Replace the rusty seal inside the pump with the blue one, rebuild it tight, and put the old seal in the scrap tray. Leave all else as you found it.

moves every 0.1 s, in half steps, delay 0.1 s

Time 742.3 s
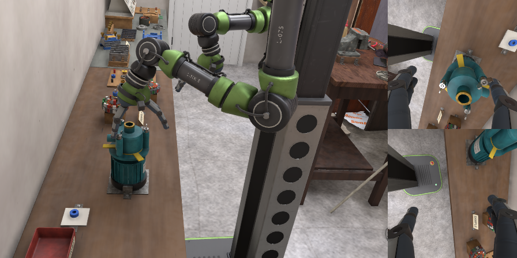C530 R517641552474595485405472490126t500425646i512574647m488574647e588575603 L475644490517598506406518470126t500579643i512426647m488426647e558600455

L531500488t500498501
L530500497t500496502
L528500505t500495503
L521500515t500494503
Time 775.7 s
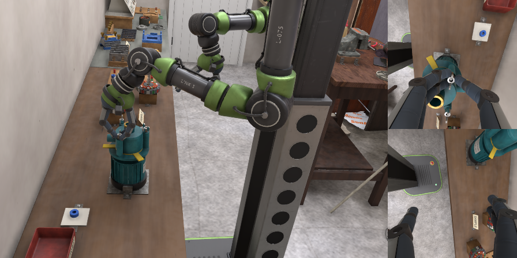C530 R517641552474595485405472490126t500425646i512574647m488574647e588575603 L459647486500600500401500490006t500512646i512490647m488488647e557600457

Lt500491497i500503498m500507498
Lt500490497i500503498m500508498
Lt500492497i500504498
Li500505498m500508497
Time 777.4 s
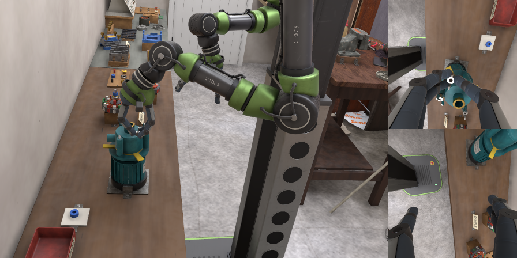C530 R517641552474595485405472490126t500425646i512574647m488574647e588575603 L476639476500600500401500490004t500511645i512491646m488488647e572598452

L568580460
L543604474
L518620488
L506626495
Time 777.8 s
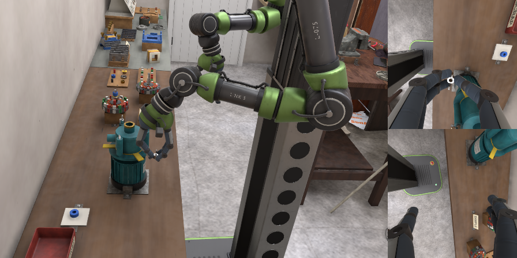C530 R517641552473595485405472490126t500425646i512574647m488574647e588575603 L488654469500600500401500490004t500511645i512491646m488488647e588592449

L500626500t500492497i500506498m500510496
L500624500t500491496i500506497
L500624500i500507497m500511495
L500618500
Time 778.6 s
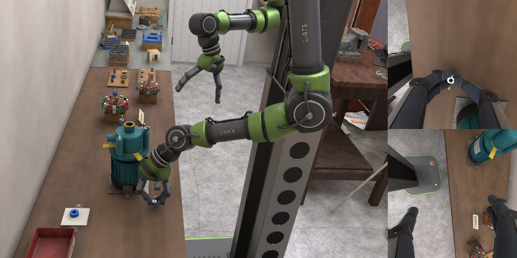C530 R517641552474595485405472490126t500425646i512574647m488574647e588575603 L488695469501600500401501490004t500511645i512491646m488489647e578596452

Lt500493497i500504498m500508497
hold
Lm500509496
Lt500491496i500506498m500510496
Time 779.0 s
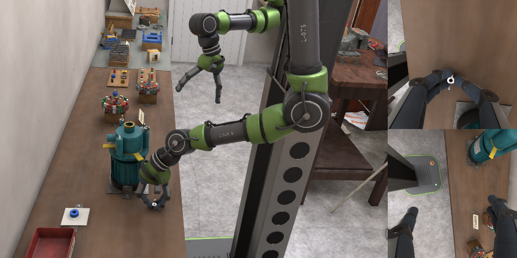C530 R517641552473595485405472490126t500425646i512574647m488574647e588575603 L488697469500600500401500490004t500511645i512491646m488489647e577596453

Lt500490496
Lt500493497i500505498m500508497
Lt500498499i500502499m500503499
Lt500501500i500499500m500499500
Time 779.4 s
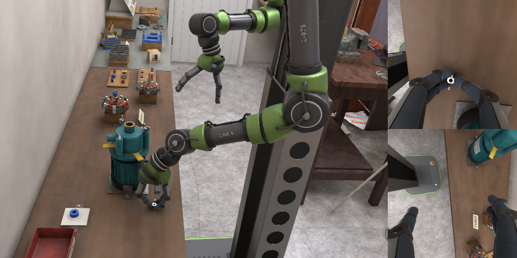C530 R517641552474595485405472490126t500425646i512574647m488574647e588575603 L488697469500600500401500490004t500511645i512491646m488489647e577596453

Lt500502500i500498500m500498500
Lt500503500i500496500m500496500
Lt500504500i500496500m500496500
Lt500504500i500496500m500496500
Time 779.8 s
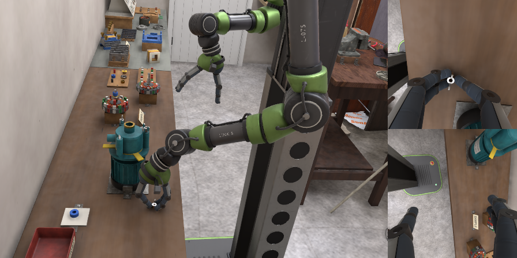C530 R517641552474595485405472490126t500425646i512574647m488574647e588575603 L488697469500600500401500490008t500513645i512489646m488487646e577596453

Lt500504501m500496501
Li500497500
L501500498t500503501m500497501
L501498498t500503501i500499500m500497501
L501494498t500503501i500501500m500497501
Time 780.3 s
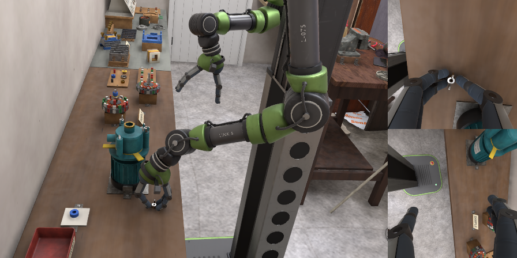C530 R517641552474595485405472490126t500425646i512574647m488574647e588575603 L488697469500600500401500490014t500516645i512485646m488484646e577596453

L500488500
L500478500t500501500i500500501m500501500
L500464500t500499500
L500434500500492500500m500502500
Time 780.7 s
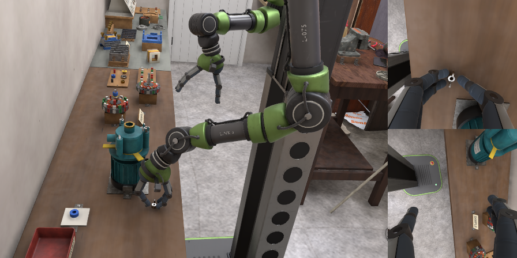C530 R517641552474595485405472490126t500425646i512574647m488574647e588575603 L488694469500600500401500490017t500518646i512485647m488482647e578596452

L500404500500482500500i500499500
L500382500500474500500
L500376500500470500500
L500374500500470500500
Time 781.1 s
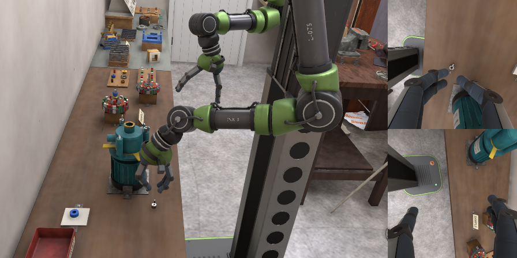C530 R517641552474595485405472490126t500425646i512574647m488574647e588575603 L488677469500600500402500478016t500517646i512484647m488484647e583594450

L500376500500470500500
L498376503500470500500
L495378511500470500500
L487388532498466499500
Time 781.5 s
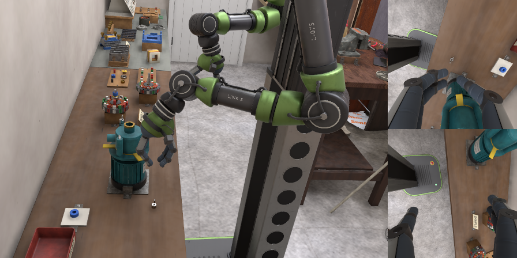C530 R517641552474595485405472490126t500425646i512574647m488574647e588575603 L488654469499600500408500460016t500517646i512484647m488484647e585592447

L477406560500464497500
L467436587500464497500
L461466607501466498500
L457488615500468500500
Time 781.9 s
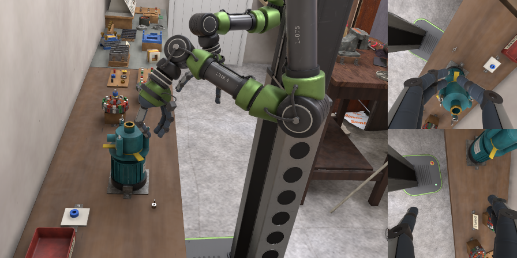C530 R517641551473595485405472490126t500425646i512574647m488574647e588575603 L484638481500600500419500441016t500517646i512484647m488484647e573597446

L460504611500472500500
L471526578498480499500
L488548538501486498500
L499552509
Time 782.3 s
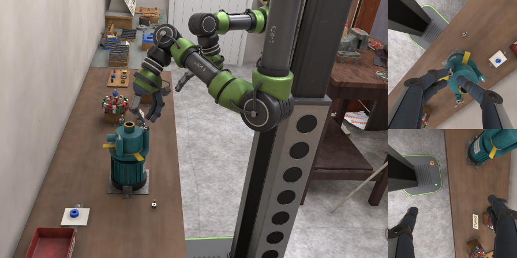C530 R517641552474595485405472490126t500425646i512574647m488574647e588575603 L477640498500600499430499429016t500517646i512484647m488484647e555601455

L501542498
L502524497500500500500
hold
hold
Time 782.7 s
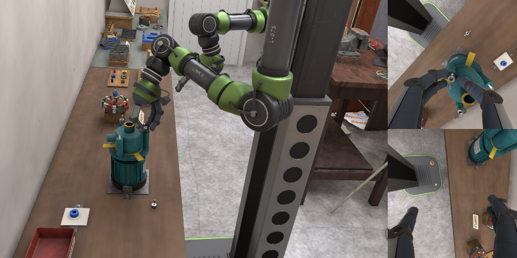C530 R517641552474595485405472490126t500425646i512574647m488574647e588575603 L478647499500600500431500427016t500517646i512484647m488484647e554601455

L500500500
hold
Lt500496500i500505500m500505500
Lt500495500m500506500
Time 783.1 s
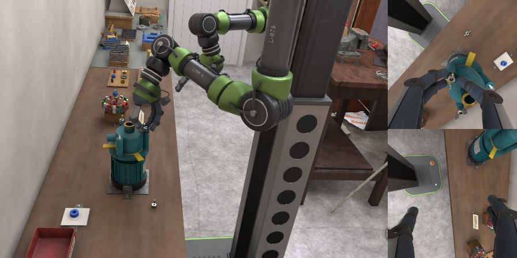C530 R517641552474595485405472490126t500425646i512574647m488574647e588575603 L478647499500600500431500427016t500517646i512484647m488484647e554601455

Lt500495500i500506500m500506500
Lt500495500i500506500m500506500
Lt500499500i500506500m500501500
Lt500496498i500503498m500504498
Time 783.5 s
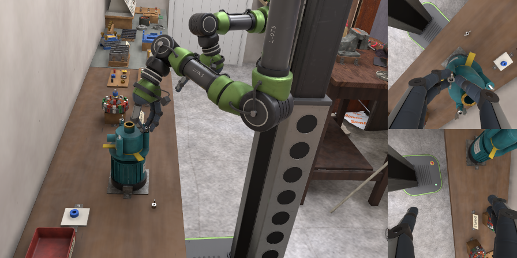C530 R517641552474595485405472490126t500425646i512574647m488574647e588575603 L478647499500600500431500428006t500512646i512490648m488489648e554601455

Lt500492496i500505497m500507497
Lt500488494i500507496m500510495
Lt500489495m500509496
Li500508497
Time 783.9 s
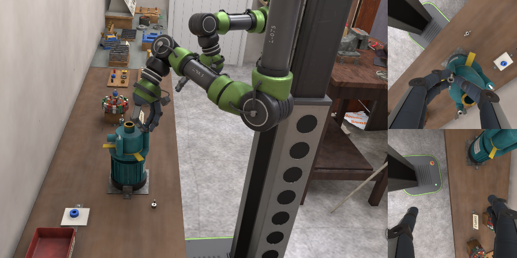C530 R517641552474595485405472490126t500425646i512574647m488574647e588575603 L478647499500600500431500428004t500511645i512490647m488490647e554601455

Lm500510496
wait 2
L500492500
L500482500
L500472500
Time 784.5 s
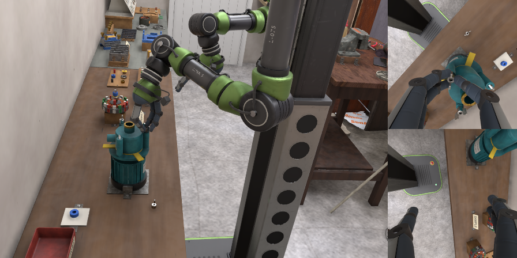C530 R517641552474595485405472490126t500425646i512574647m488574647e588575603 L478647499500600500431500427004t500511645i512490647m488490647e554601455

L500466493
L498464469
L495466438
L493478407
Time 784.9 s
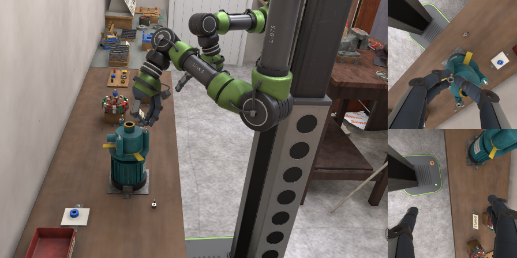C530 R517641552474595485405472490126t500425646i512574647m488574647e588575603 L477641497500600500431500428004t500511645i512490647m488490647e554601455

L493492389
L492506384
L491518385
L492544398
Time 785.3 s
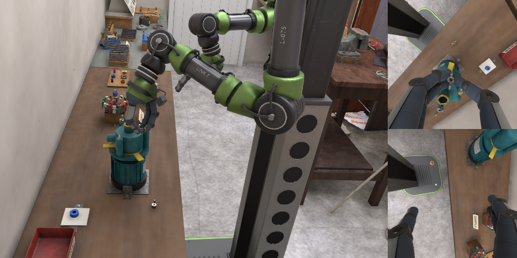C530 R517641552474595485405472490126t500425646i512574647m488574647e588575603 L476639479501600501431501428004t500511645i512490647m488490647e563600453

L493568417
L496594443
L499608467
L500616486
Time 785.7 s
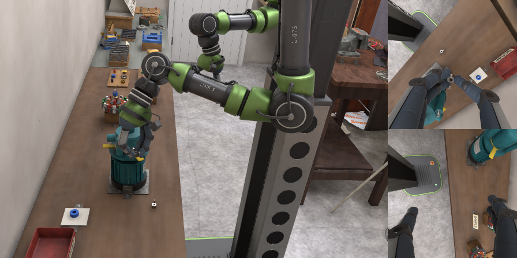C530 R517641552474595485405472490126t500425646i512574647m488574647e588575603 L474650463501600500431501428004t500511645i512490647m488490647e570598454

L499618494
L500618497
L500618500
L502614501
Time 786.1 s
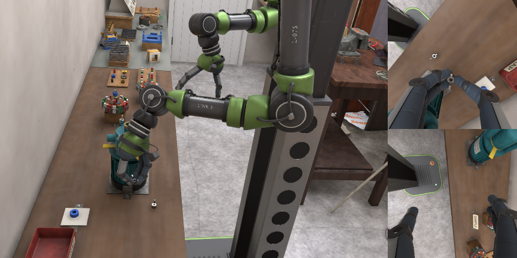C530 R517641552474595485405472490126t500425646i512574647m488574647e588575603 L474671461501600500431500428004t500511645i512490647m488490647e568599455

L502606501
L500586500
L501566498
L500542500
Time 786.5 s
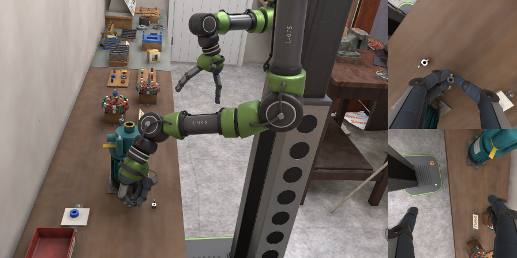C530 R517641552474595485405472490126t500425646i512574647m488574647e588575603 L474691461501600500431500428004t500511645i512490647m488490647e563600457

L500526500
hold
hold
L503502500
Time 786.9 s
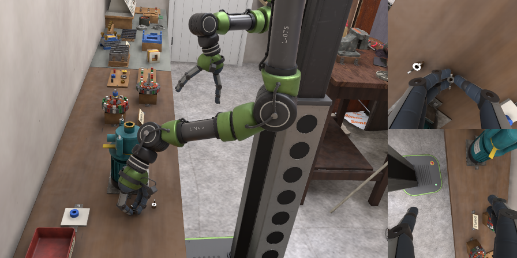C530 R517641552474595485405472490126t500425646i512574647m488574647e588575603 L474697461500600500431500428004t500511645i512490647m488490647e560600457

hold
hold
Lt500495498i500504498m500505498
Lt500499500i500500501m500500501
Lt500501500i500498500m500498500
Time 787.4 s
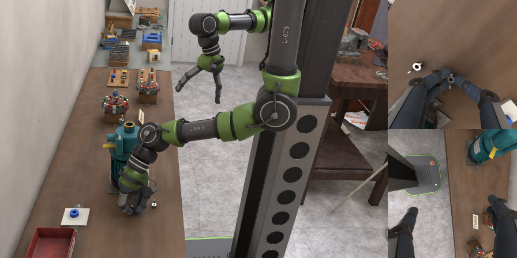C530 R517641552474595485405472490126t500425646i512574647m488574647e588575603 L474697461500600500431500427004t500511645i512490647m488490647e560600457

Lt500502500i500497500m500497500
Lt500503500i500495500m500495500
Lt500503500
L501500498t500504500i500496500m500496500
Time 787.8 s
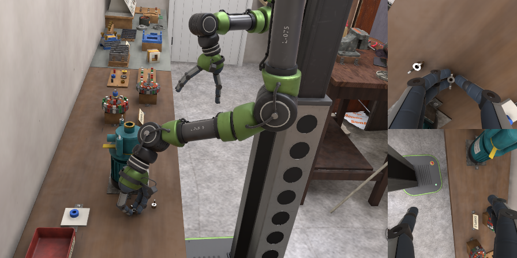C530 R517641552474595485405472490126t500425646i512574647m488574647e588575603 L474697461500600500431500427008t500513645i512488646m488488646e560600457

hold
Lt500503500i500497501m500497501
Li500499501
L500496500t500501500
L502492501t500498500
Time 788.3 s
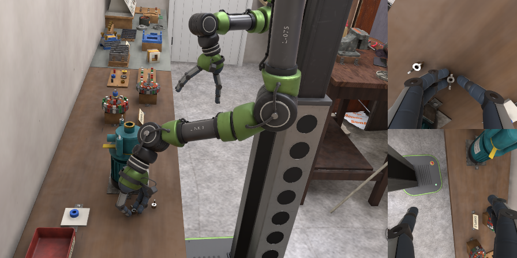C530 R517641552474595485405472490126t500425646i512574647m488574647e588575603 L474697461500600500431500428016t500518645i512485647m488484647e560600457

L500484500i500499500m500499500
L500474500t500499500
L500452500500504500500m500501499
L500424500500512500500m500501500
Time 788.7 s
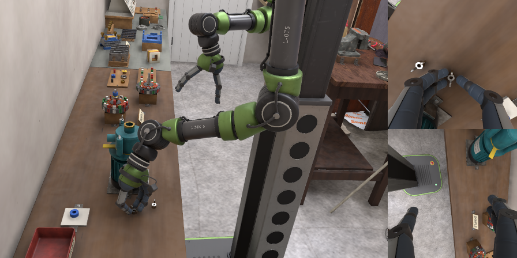C530 R517641552474595485405472490126t500425646i512574647m488574647e588575603 L474694461500600500431500427016t500516645i512484647m488483647e562600457

L501398498500518500500
L501384498500520500500
L501380498500522500500t500501501
L500380500500524500500
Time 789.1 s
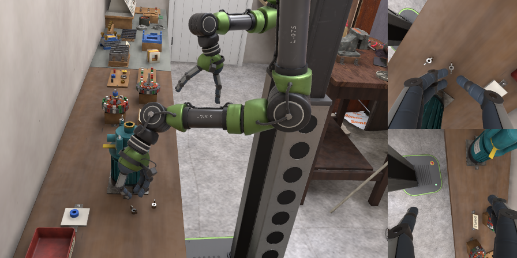C530 R517641552474595485405472490126t500425646i512574647m488574647e588575603 L474678461500600500425500434016t500516645i512484647m488484647e569599455

L499380502500524500500
L499382504500524500500
L493386517501524498500
L485394538501528498500
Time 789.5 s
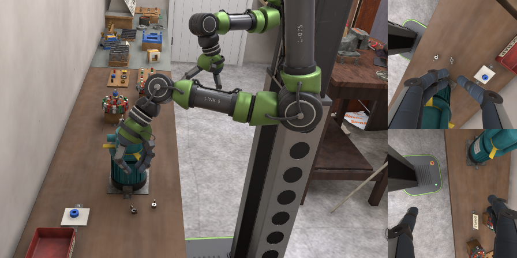C530 R517641552474595485405472490126t500425646i512574647m488574647e588575603 L474656462499600500416500446017t500517646i512484647m488484647e574597455

L476414564500530500500
L467440587500530500500
L462466601500526500500
L458484610501524498500
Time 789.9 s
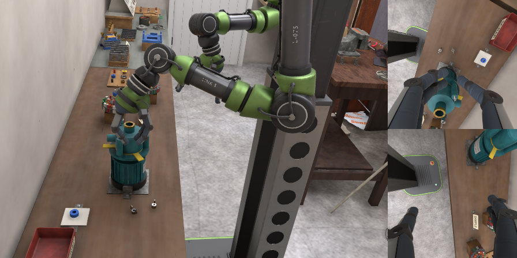C530 R517641552474595485405472490126t500425646i512574647m488574647e588575603 L471639472500600500408500462017t500517646i512484647m488484647e568599454

L459494613501524498500
L459498613501522498500
L461502610500522500500
L462506608502522501500
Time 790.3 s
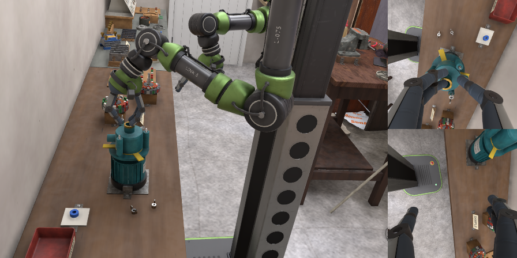C530 R517641552474595485405472490126t500425646i512574647m488574647e588575603 L463637492500600499403500476017t500517646i512484647m488484647e554601457

L471518585502520501500
L485538548503514500500
L496550517
L500546500
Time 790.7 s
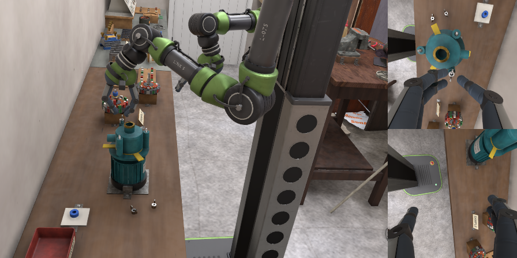C530 R517641552474595485405472490126t500425646i512574647m488574647e588575603 L457641508500600499401500488017t500517646i512484647m488484647e545601463

L502532497
hold
hold
hold
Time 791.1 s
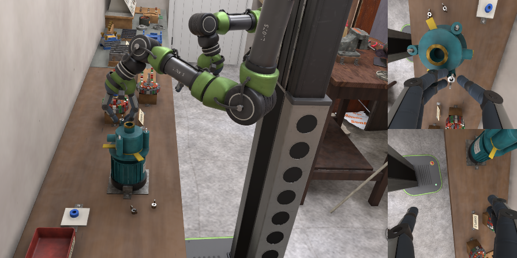C530 R517641552474595485405472490126t500425646i512574647m488574647e588575603 L457647508501600500401501489017t500517646i512484647m488484647e546601462

hold
Lt500494500i500506500m500506500
L500500497
Lt500494500i500506500m500506500
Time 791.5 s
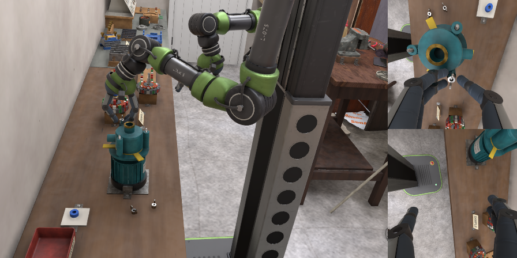C530 R517641552474595485405472490126t500425646i512574647m488574647e588575603 L457647508500600500401501489014t500516646i512485647m488485647e546601462

Lt500494499i500506499m500506499
Lt500498499i500502499m500502499
Lt500494497i500505498m500505498
Lt500490495i500507496m500508496
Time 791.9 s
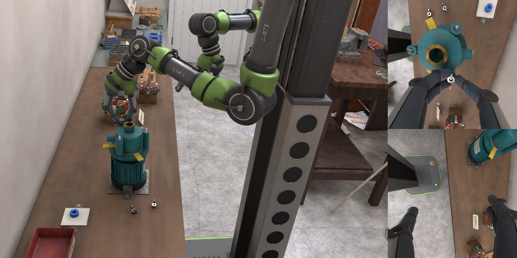C530 R517641552474595485405472490126t500425646i512574647m488574647e588575603 L457647508500600500401501489006t500512646i512489647m488489647e546601462

Lt500488495i500509496m500510496
hold
hold
hold
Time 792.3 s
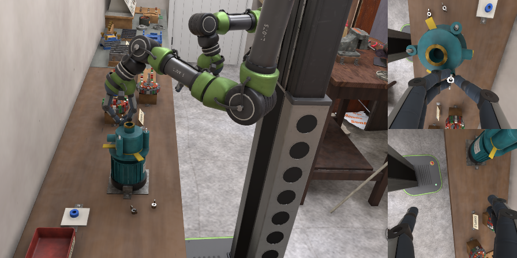C530 R517641552474595485405472490126t500425646i512574647m488574647e588575603 L457647508501600500401501489004t500511645i512490646m488489647e546601462

hold
L501490498
L501480498
L501464498
L501456491
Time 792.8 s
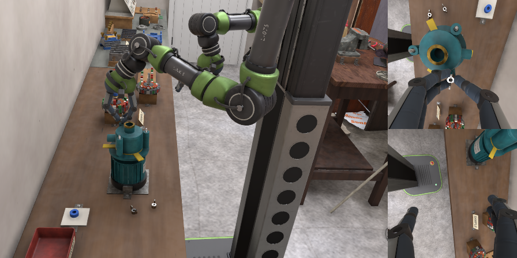C530 R517641552474595485405472490126t500425646i512574647m488574647e588575603 L457645508500600500401500489004t500511645i512490646m488489647e546601462

L503460458
L504472419500498500500
L504486387
L505494376
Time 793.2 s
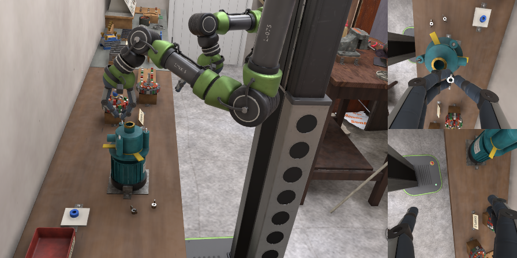C530 R517641552474595485405472490126t500425646i512574647m488574647e588575603 L457639499500600500401500489004t500511645i512490646m488489647e548601461

L506500371500498500500
L506506371499496502500
L505522376
L504544387497496500500
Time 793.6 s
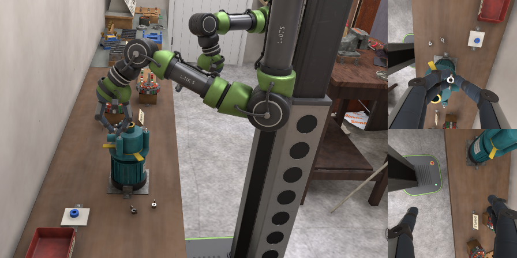C530 R517641551474595485405472490126t500425646i512574647m488574647e588575603 L458639476500600501401500487004t500511645i512490646m488489647e557600458

L504574412
L504600439498496499500
L502618467
L500624486
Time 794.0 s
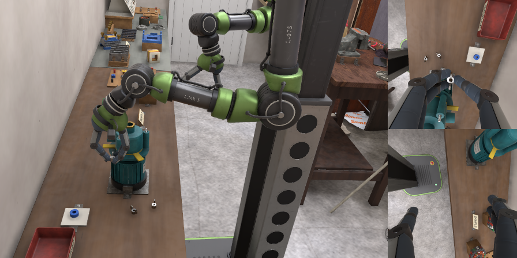C530 R517641552474595485405472490126t500425646i512574647m488574647e588575603 L459653461501600500401501485004t500511645i512490646m488489647e562600459

L501626496499498502500
L500626500
L502626501500496503500
L502624501
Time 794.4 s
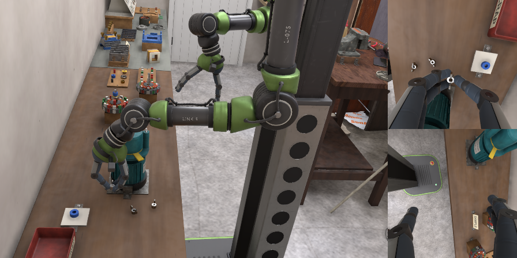C530 R517641552474595485405472490126t500425646i512574647m488574647e588575603 L459677460501600500401501484004t500511645i512490646m488489647e560600459

L503602500
L503576500
L500548500
L500528500
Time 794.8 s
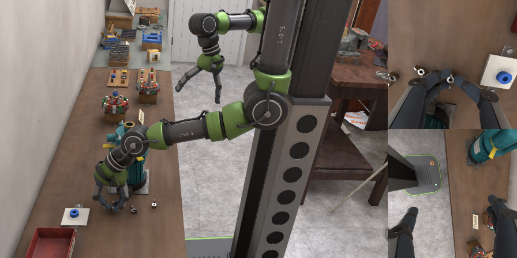C530 R517641552474595485405472490126t500425646i512574647m488574647e588575603 L459695460500600500402500483004t500511645i512490646m488489647e554601460

L500512500
hold
hold
hold
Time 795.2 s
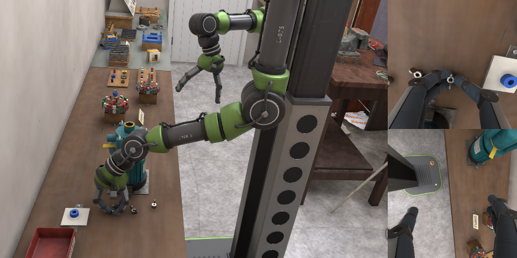C530 R517641552473595485405472490126t500425646i512574647m488574647e588575603 L459697460500600500402500483004t500511645i512490646m488489647e552601460

Lt500493497i500506498m500508497
L501502498t500498499i500502499m500503499
L501500498t500501500i500499500m500499500
Lt500502500i500498500m500498500
L503494500t500503500i500497500m500496500
